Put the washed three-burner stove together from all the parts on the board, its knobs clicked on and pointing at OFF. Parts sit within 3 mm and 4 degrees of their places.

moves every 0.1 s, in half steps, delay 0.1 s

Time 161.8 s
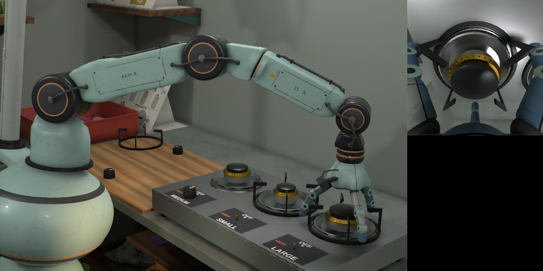C517 R583645567500600499486501599142t500402636i584548637m416548636e505557592

R481430529
R464428555i501501500m499501500
R449442582
R437462597
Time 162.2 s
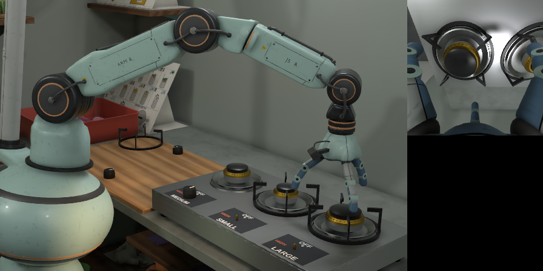C517 R578630576500600499486501599142t500402636i584549637m415549636e500542597

R431482609
R429494610
R429502610
R429508610
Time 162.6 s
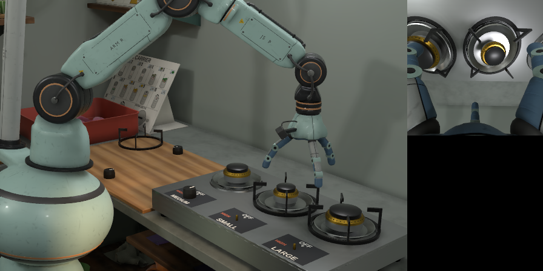C517 R563627599500600499486501599142t500402636i585549637m415549636e489524610

R430510611
R430510611
R430510611
R431510609
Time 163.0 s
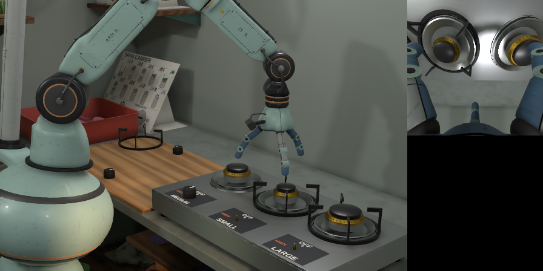C517 R547629624500600499486501599142t500402636i585549637m415549636e479515621

R429510610
R429510610
R429510610
R432510610
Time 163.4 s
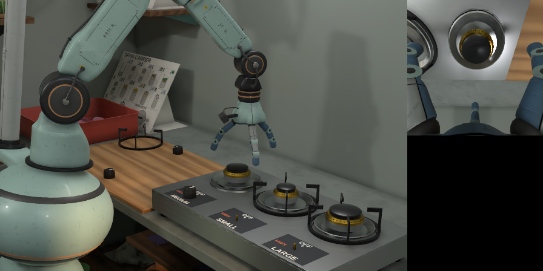C517 R531632648500600499486501599142t500402636i585549637m415549636e471510631

R431510609
R429510610503502501500
R431510609
R432510610
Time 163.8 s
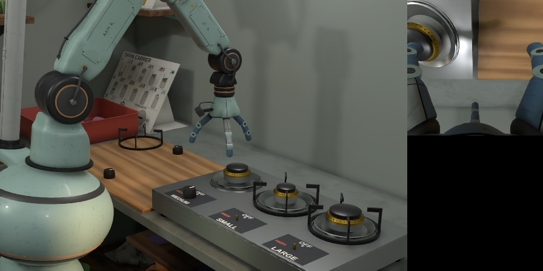C517 R516634672500600499487501599142t500402636i585549637m415549636e464509641

R430512611
R430512611
R430510611
R432510610
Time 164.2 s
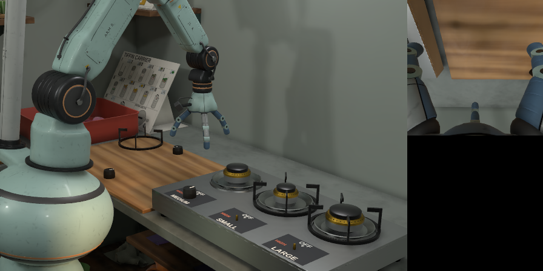C517 R500636696500600499487501599142t500402636i585549637m415549636e460511651

R432510610
R430512611
R430512611
R430510611
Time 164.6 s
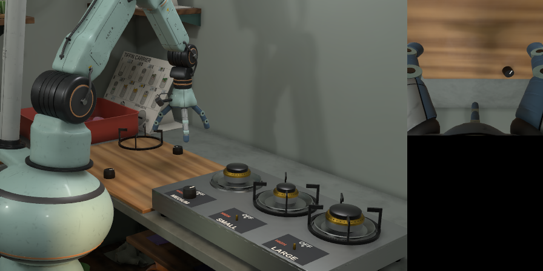C517 R485638721500600499487501599142t500402636i585549637m415549636e455516664

R430510611
R430512611
R429512610502500499500
R431510609
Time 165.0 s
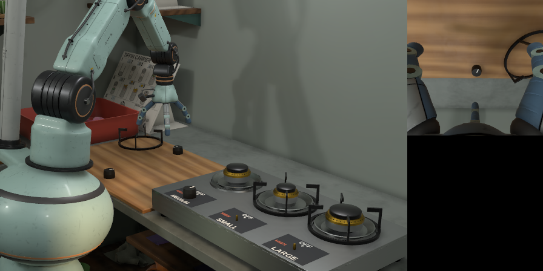C517 R469641745500600499487501599142t500402636i585549637m415549636e448525678

R430510611
R432512608
R441514595
R451516578
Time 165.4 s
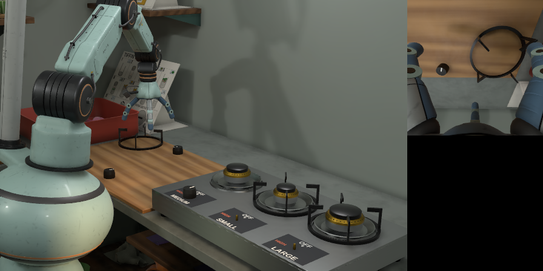C517 R454643768500600499487501599142t500402636i585549637m415549636e440540691

R466520554
R479526533
R491522516
R497514507
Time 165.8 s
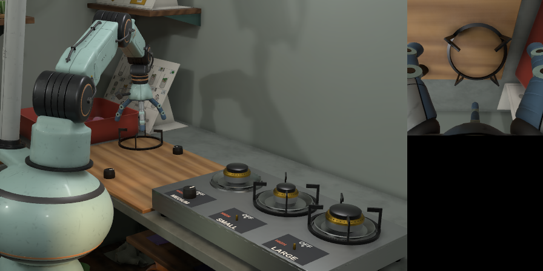C517 R447648779500600499487501599142t500402636i585549637m415549636e436554699

R501506502
hold
hold
hold
hold
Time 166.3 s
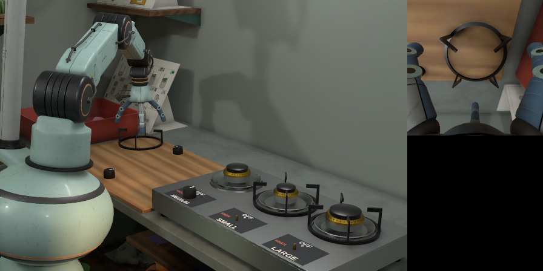C517 R447649779500600500487500599142t500402636i585549637m415549636e435555699

R497512499
R497526499
R497540499
R500548500i499499501m502499501
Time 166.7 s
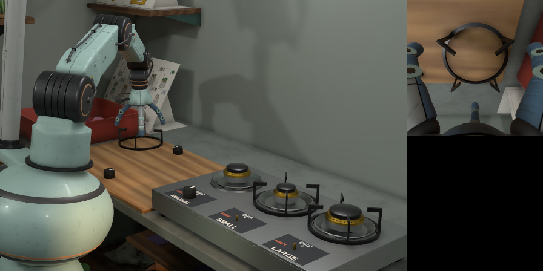C517 R447653779500600500487500599142t500402636i585549637m415549636e435557700

R500552500t500506503i491495505m510494505
R500548500t500504503i496498503m504498503
R500536500t500505503i492495505m508496505
R500524500t500501502i499499502m499500501
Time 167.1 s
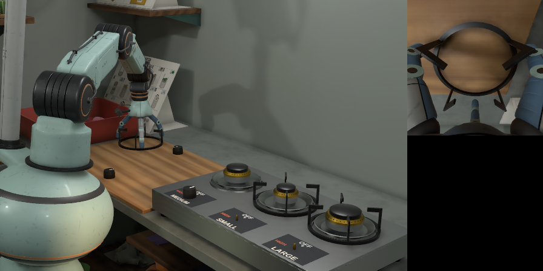C517 R447663779500600500487500599142t500407639i579546640m420546640e436563702

R500514500t500509506i493496506m507496506
R500508500t500510506i496498503m506496505
Rt500505502i492496504m507496504
hold
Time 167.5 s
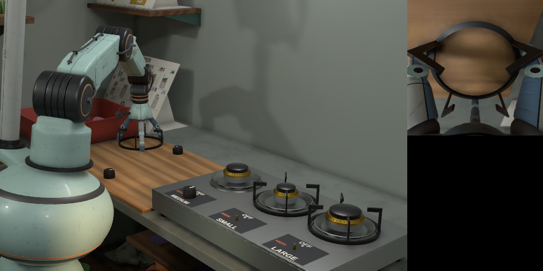C517 R447665779499600500487500599142t500411643i578545643m423545643e436565702

hold
hold
hold
R499508498
R499506498
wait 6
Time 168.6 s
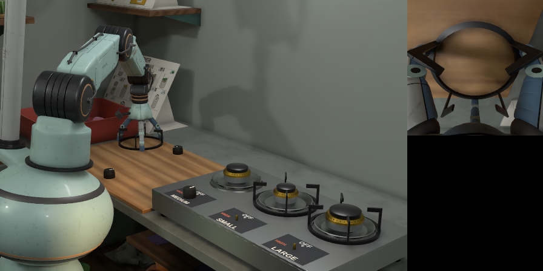C517 R447665780500600501487499599142t500410642i577544643m423544643e436565702

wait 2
R499500498
R501492497m506498502
R502480496t500506503i491495504m509496503
R504468495t500507504i491494505m509495504
R511456481t500504502i494496503m505496503
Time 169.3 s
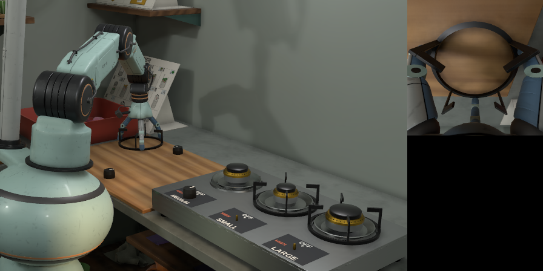C517 R447663779500600500487500599142t500413643i574543644m426543644e436563701

R520452465t500507503i492495504m508495504
R529454450t500497499i501501500m499500500
R522474461t500502501i498499499m503498499
R509492484t500505500
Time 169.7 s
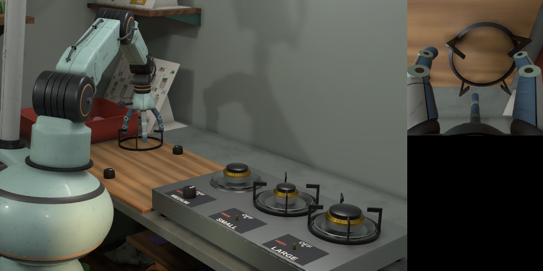C517 R451653772500600500487500599140t500419646i566538648m434538648e438550697

Rm503499499
Rt500505500i497498500m504498500
Rt500504500i496497500m504498500
Rt500504500m504497500
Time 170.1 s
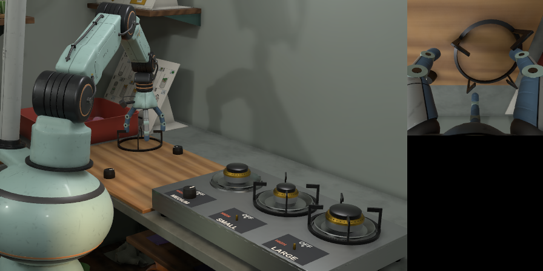C517 R452652770500600500487500599133t500424647i564538647m437537647e439548695

R500500500t500503500i497498500m504497500
Rt500503500i497498500m504497500
Rt500503500i497498500m504498500
Rt500504500i497498500m505498500
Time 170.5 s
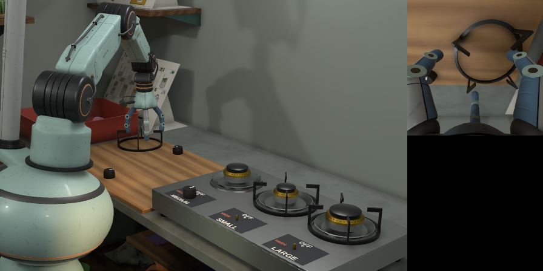C517 R452652770500600500487500599122t500429647i560535647m442533647e439548695

Rt500504500i496498500m505498500
Rt500504500i496498500m505497500
Rt500503500i496498500m504497500
Rt500503500i496498500m504497500
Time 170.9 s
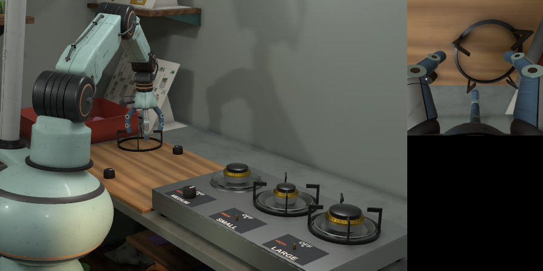C517 R452652770500600500487500599111t500434647i556532647m448531646e439548695

Rt500504500i496498500m505497500
Rt500504500i496498500m505497500
Rt500504500i496498500m505498500
Rt500504500i496498500m505498500
